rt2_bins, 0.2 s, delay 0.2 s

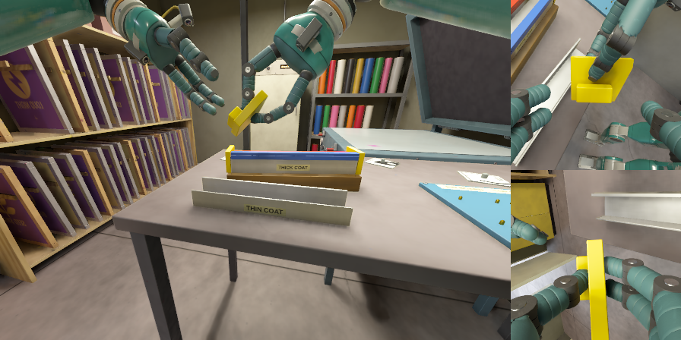R 519 3 206, 4 65 -76, -15 -75 -65, 6, tips 0 -11 145, 12 12 147, -12 12 146. L 522 71 236, -16 -75 -64, -89 -17 42, 81, tips 0 50 145, 12 -48 147, -12 -48 146. Base. Head 0 20. Camera 201 0 216, 94 0 -34, 0 -100 0

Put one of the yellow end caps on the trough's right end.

0 125 97 117 106 114 123 255 128 128 128 128 128 128 128 128 128 128 128 128 128 128 128 90 128 128 128 128 128 128 128 128 128 128 128 128 128 128
